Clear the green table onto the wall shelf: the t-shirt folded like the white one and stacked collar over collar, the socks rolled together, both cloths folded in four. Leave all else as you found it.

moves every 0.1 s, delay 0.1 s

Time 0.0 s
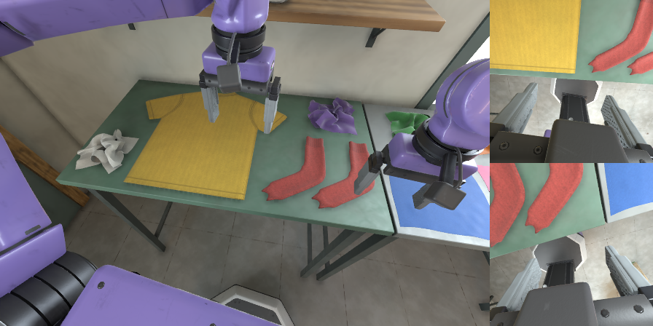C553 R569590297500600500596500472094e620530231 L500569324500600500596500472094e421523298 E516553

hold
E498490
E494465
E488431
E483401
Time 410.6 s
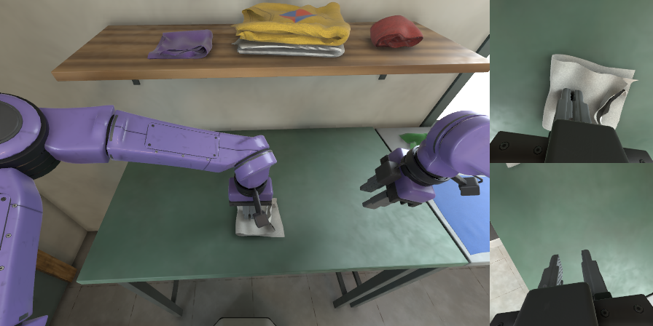C548 R572605316482596520514483598030e636570244 L505628318500600501600500503014e428546298 E500548

L500504500500500499500
L499505500
L499504500
hold
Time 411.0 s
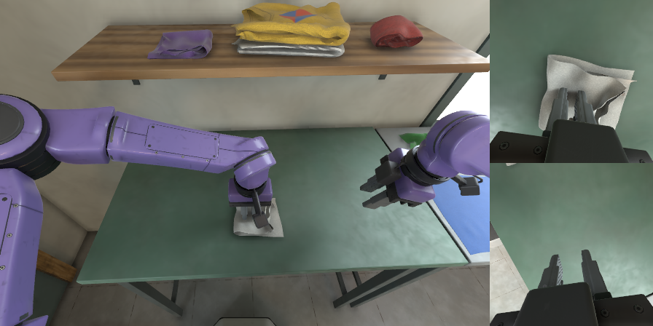C548 R572605316482596520514483598030e636570244 L505629318500600501600500503014e428546298 E500548

hold
hold
L500501500500500500508
L502501500501500499500
L504501500501499497514
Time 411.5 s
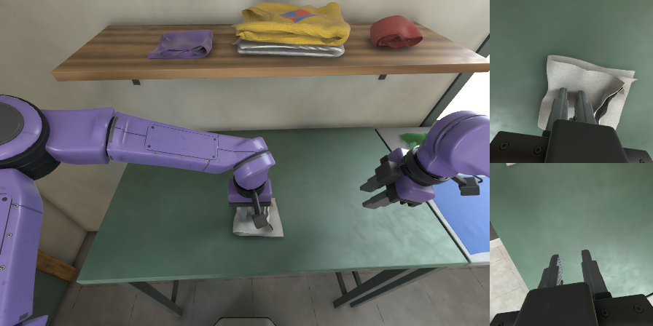C548 R572605316482596520514483598030e636570244 L505629318500600502600500503022e428546299 E500548

L506501500
L507501500500500497511
L508501500
L509501500500500499511
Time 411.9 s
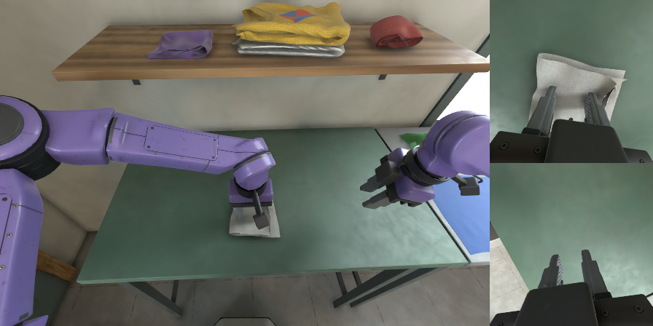C548 R572605316482596520514483598030e636570244 L506629318503600502600497504043e428547299 E500548

L510501500500500500500
L509502500500500500510
L510502500500500500500
L509501500500500500509
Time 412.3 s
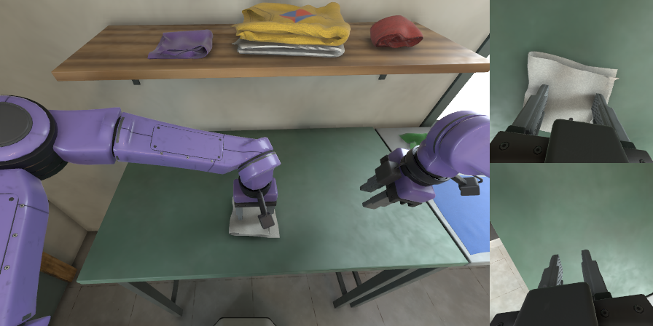C548 R572605316482596520514483598030e636570244 L509629318502600502600497503065e430547299 E500548

L509501500500500501500
L509502500
L507502500500500502500
L505501500
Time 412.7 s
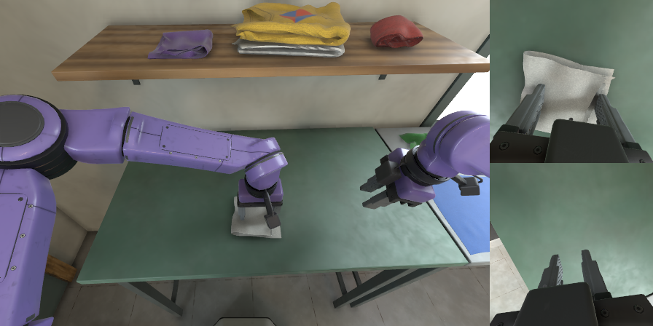C548 R572605316482596520514483598030e636570244 L512629318501600502600499504074e434547300 E500548

L503501500
L502501500500500501503
hold
hold
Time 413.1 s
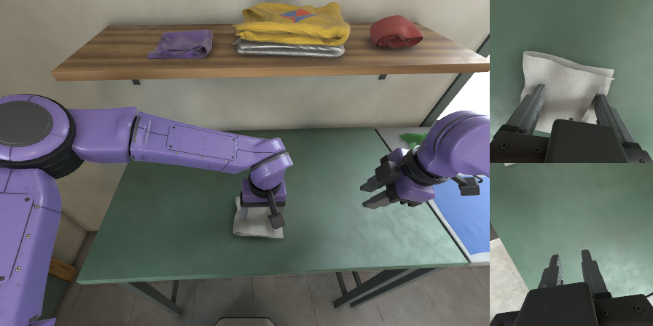C548 R572605316482596520514483598030e636570244 L512629318499600502600501504077e436547300 E500548

L500501500500500500497
hold
L500501500
hold
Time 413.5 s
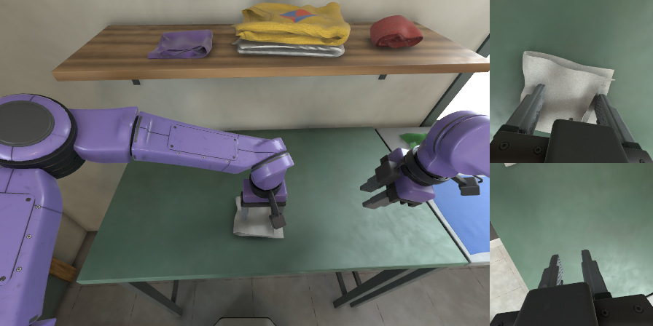C548 R572605316482596520514483598030e636570244 L512629318499600502600501504074e435547300 E500548

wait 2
L500496500
L502491499500501499490
L511490500
L520491500499501499490
L527496500499500500492
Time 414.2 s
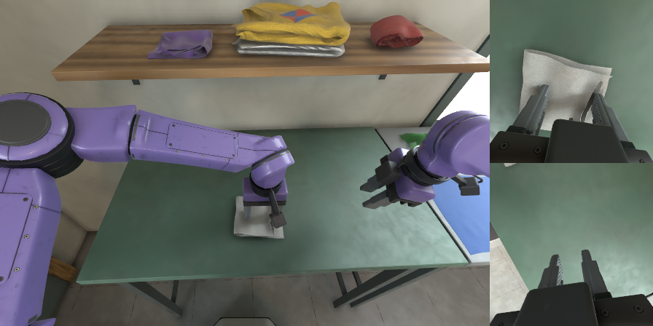C548 R572605316482596520514483598030e636569244 L514627318500600502600500503062e437546300 E500548

L529501500
L523506500
L515508500
L507507500
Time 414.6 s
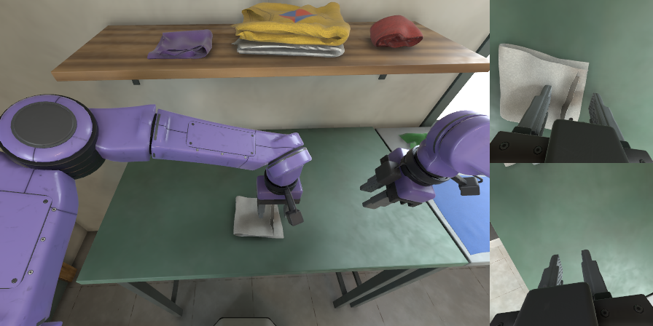C549 R572605316482596520514483598030e636569243 L522628318499600501600501503056e444548300 E500548

hold
hold
L500501500
hold
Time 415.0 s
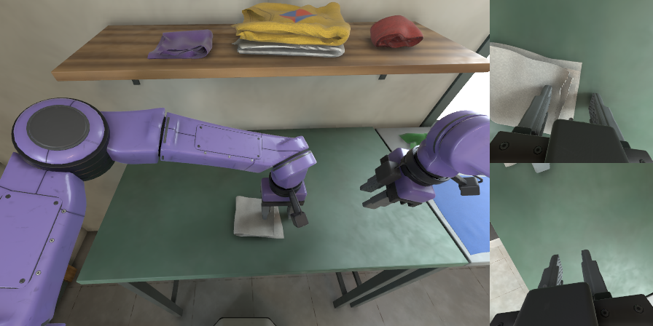C548 R572605316482596520514483598030e636569243 L523629318500600501600500503056e445549301 E500548

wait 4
L500501500
L499502500501500499500
hold
L499502500
L500502500500500500500
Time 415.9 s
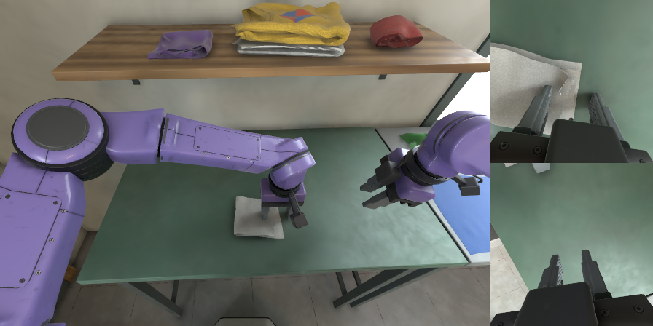C548 R572605316482596520514483598030e636570244 L523629318500600502600499503056e444549301 E500548

hold
hold
hold
L501502500
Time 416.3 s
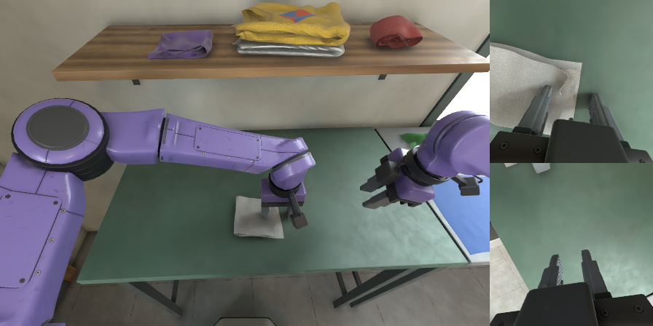C548 R572605316482596520514483598030e636570244 L523629318500600502600500503056e445549301 E500548

L503501500
L506501500
L509501500
L511501501
L512501501
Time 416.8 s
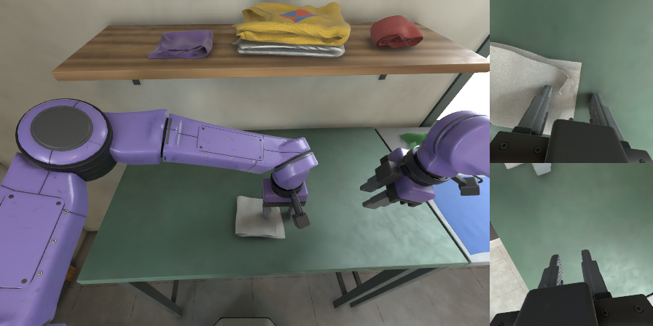C548 R572605316482596520514483598030e636570244 L525629318500600502600500503056e447549301 E500548

L510501500500500500500
hold
L503501500
hold
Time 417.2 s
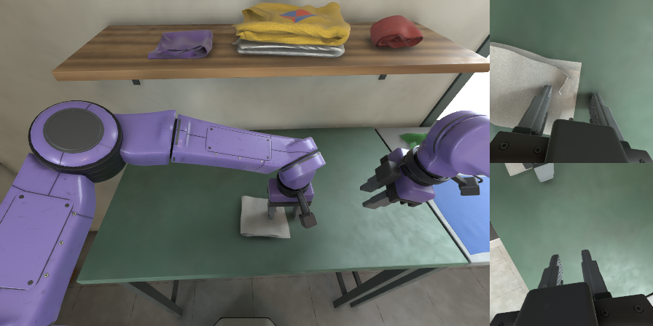C548 R572605316482596520514483598030e636570244 L527629318500600502600500503056e449550301 E500548

hold
L500497500
L500493500500500500480
L496492497500499502500
L492494495500497505491
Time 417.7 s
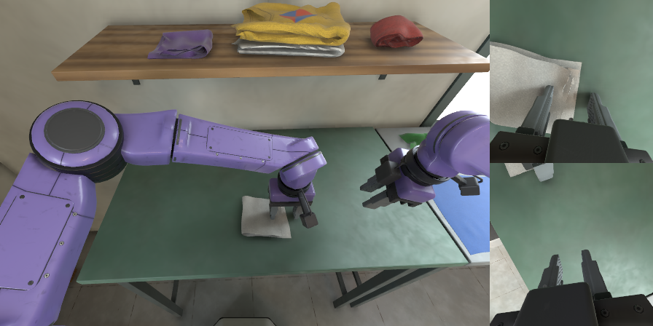C549 R572605316482596520514483598030e636569243 L528628318500600502600500503036e449549300 E500548

L494498495499497505500
L499502497499498505500
L502505499
L502507500
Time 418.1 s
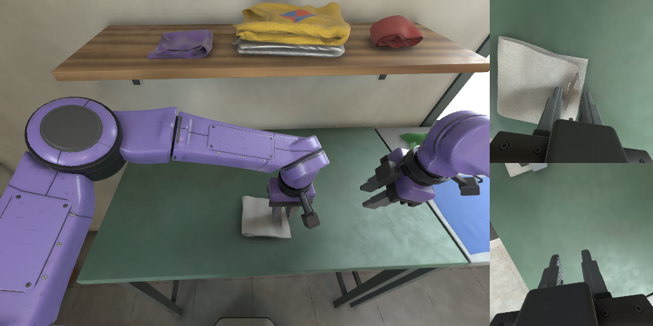C548 R572605316482596520514483598030e636570244 L526628317494600501600505506027e451548300 E500548

hold
hold
hold
hold
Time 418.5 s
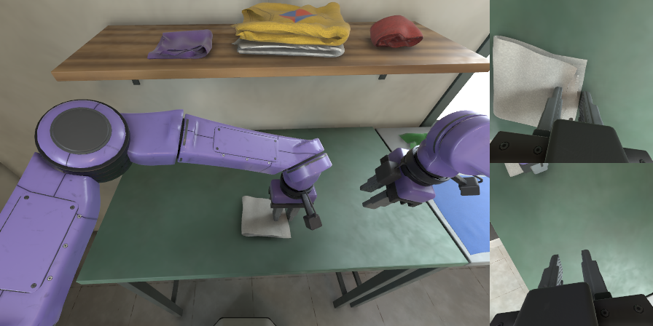C548 R572605316482596520514483598030e636570244 L527629317493600501600506506027e452549300 E500548

L500501499
L500502499
L499503499501500500500
L499503499
L499503499
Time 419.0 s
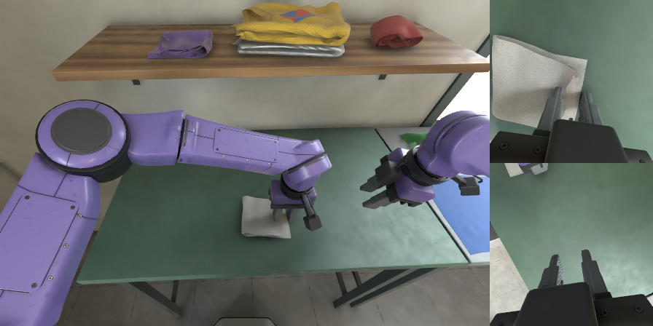C548 R572605316482596520514483598030e636570244 L527630317494600501600506506027e452549300 E500548

hold
hold
L500503500500500500492
L501503500499500501500
L503502500499501503493
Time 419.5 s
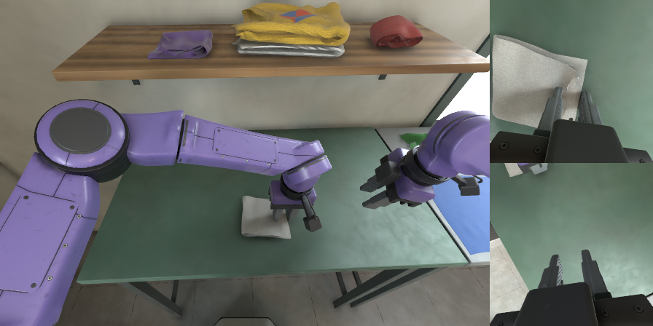C548 R572605316482596520514483598030e636570244 L527630317494600502600506506020e452549300 E500548

L505502500499501505500
L505502500499500506500
L504502500500500505500
hold
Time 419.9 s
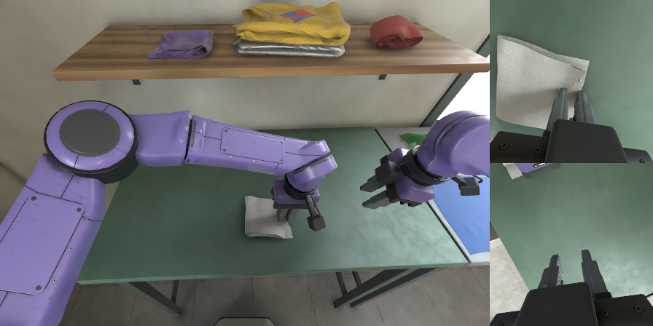C548 R572605316482596520514483598030e636570244 L528630317489599501599511505013e457549299 E500548

hold
hold
hold
L500491500
L499481500500500499507
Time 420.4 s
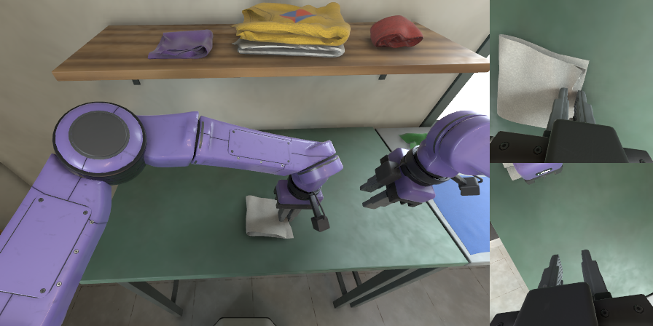C548 R572605316482596520514483598030e636570244 L528629317487599501599513505013e458548299 E500548

L492474501500500497500
L483473501500501495506
L472478502500502493500
L463483503500502492503
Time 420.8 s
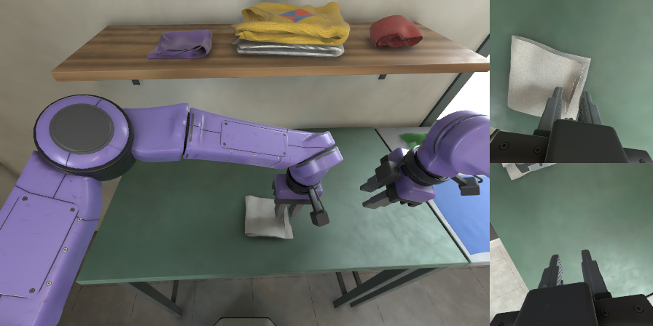C548 R572605316482596520514483598030e636570244 L526623317489599501599511505026e453545298 E500548

L459490502500502492500
L459496501500503492504
L461500500500503492500
L464503500500503493500
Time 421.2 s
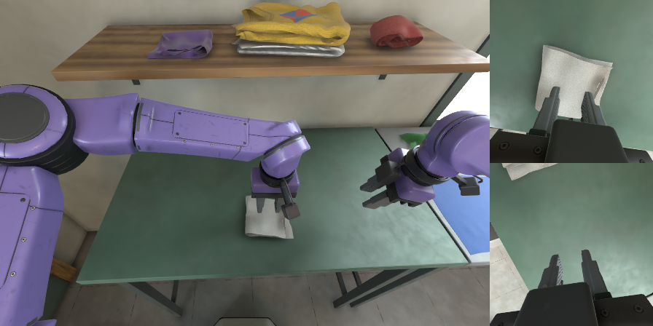C548 R572605316482596520514483598030e636570243 L513619317499600502600501502033e433543298 E500548

L474503500
hold
L494501499499500499500
hold
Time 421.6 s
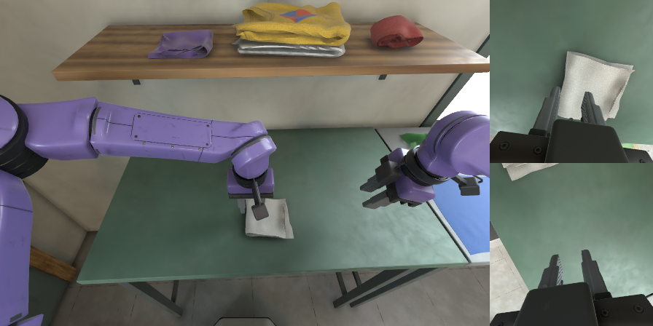C548 R572605316482596520514483598030e636570243 L506620317505600502600495500033e425544297 E500548

hold
hold
L499501500
L499507500
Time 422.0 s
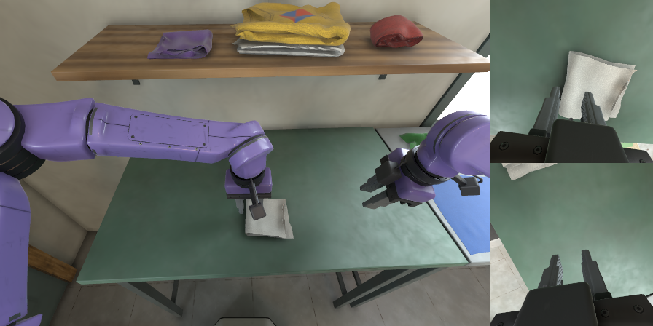C548 R572605316482596520514483598030e636569243 L505620317505600501600495500033e424544297 E500548

L499513500
L499519499
L499521499
L499522499501500500500
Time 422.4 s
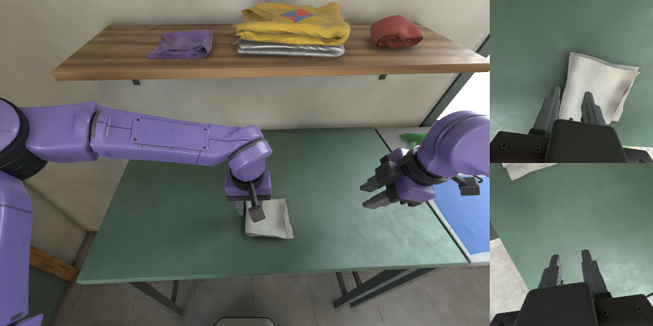C548 R572605316482596520514483598030e636570244 L505624317505600501600495501033e424546298 E500548

L499521499
L499516498
L499511499
L500506499
